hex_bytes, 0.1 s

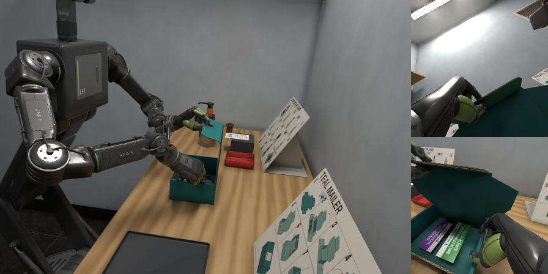R -5 507 1030, 4 84 54, 100 0 -8, 27, tips 15 17 124, 15 76 125, 6 43 75, -10 40 66, -21 39 60. L 44 356 1157, 90 29 -34, -27 96 9, 0, tips 17 -41 122, 18 -54 124, 7 -45 63, -10 -43 56, -22 -42 51. Base. Camera 1394, 3 32 95, 100 -8 0

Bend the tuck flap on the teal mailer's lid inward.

800800800800800800B248008008008107FB8008008008008008008008008008007FC7EC7F17CD7FE805FFF7FC8268017FA7DE803800800800800800800800800800800800800
